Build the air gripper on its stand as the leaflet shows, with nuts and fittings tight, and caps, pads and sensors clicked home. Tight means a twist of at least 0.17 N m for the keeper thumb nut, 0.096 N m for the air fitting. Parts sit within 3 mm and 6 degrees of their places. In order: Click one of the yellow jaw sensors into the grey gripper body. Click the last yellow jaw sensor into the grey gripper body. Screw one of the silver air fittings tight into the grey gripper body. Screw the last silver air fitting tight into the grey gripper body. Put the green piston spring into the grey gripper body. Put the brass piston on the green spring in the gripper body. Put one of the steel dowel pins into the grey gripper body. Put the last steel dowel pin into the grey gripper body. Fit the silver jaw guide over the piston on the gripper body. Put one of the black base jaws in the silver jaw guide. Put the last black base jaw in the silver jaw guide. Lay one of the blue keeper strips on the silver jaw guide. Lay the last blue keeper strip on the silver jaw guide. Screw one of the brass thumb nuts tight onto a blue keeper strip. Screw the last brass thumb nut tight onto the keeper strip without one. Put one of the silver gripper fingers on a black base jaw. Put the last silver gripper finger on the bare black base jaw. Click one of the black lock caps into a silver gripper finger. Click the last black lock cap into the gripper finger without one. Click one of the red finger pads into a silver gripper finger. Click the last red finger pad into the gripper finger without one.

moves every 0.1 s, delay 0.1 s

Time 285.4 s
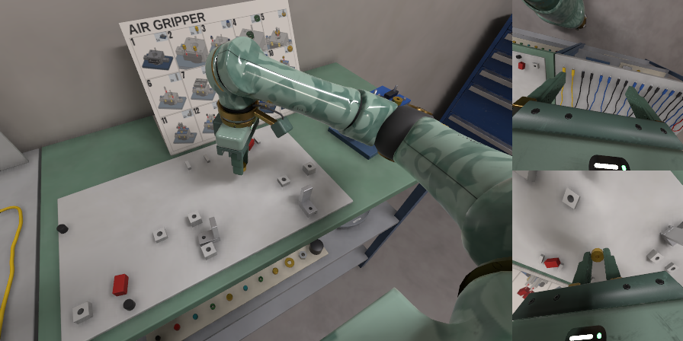C549 R500600346500600500492500400022e565567331 L389552223500600501412501452110e419479158 E471549

R545485527501466500500e535488497
R544485527500465500500e534486496
R544485527501465499500e530486495
R544486527501466499500e527488494
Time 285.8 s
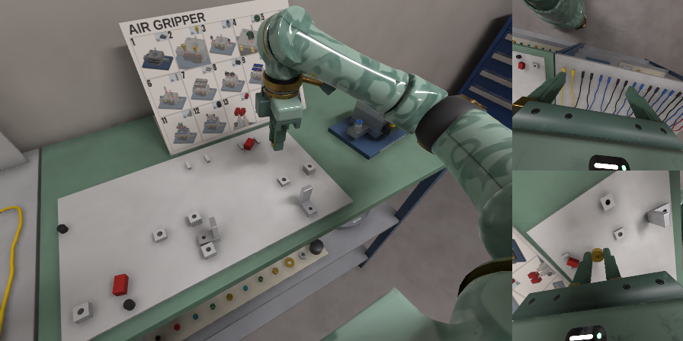C549 R516594356500600500536500407022e579561329 L389552223500600501412501452110e419479158 E471549

R544486527501465500500e526489493
R544485527501465500500e523487494
R544485527501465500500e520486494
R544485527501465500500e517487494
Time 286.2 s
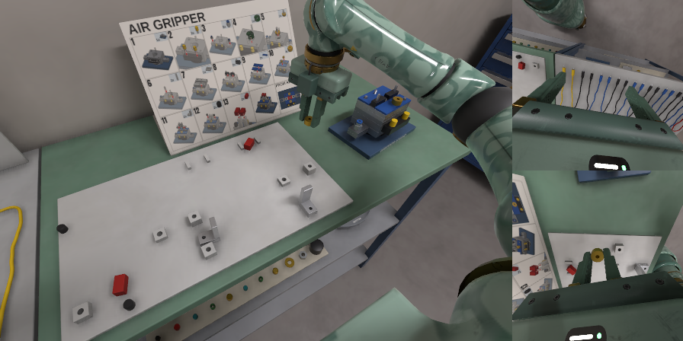C549 R535588368500600500578500437022e590556326 L389552223500600501412500452110e419479158 E471549

R544486527501466500500e514488495
R544486527501465499500e510489497
R544485527502465499500e508488498
R544485527502465500500e505487500
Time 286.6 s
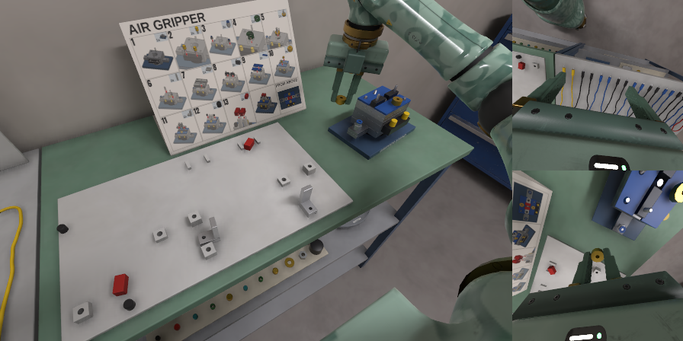C549 R554582380500600500599500483022e594551325 L389552223500600501412501452110e419479158 E471549

R544485527501465500500e500488502
R543487527501465499500e495490504
R537495524502469499500e493494505
R530503520502475499500
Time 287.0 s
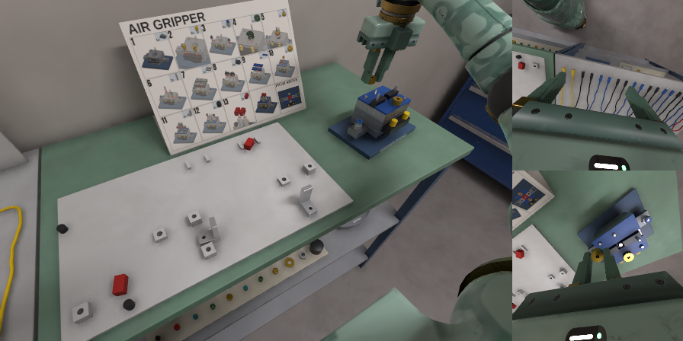C549 R572577391499600499595501532022e593546326 L389552223500600501412500452110e419479158 E471549

R518512511501485499500
R507517504501494499500
R501511501
hold
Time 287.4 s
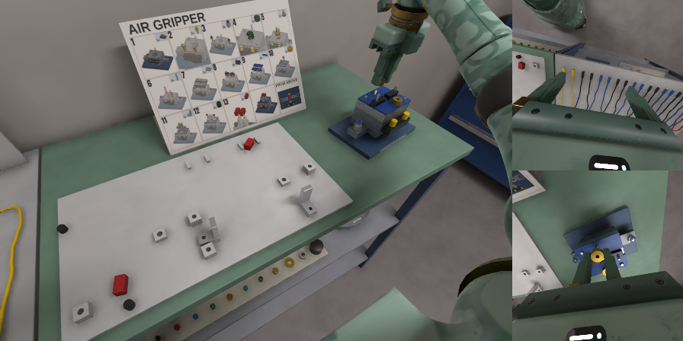C549 R577583394500600500589500545022e592549326 L389552223500600501412500452110e419479158 E471549

hold
hold
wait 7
R500504500
R501508500
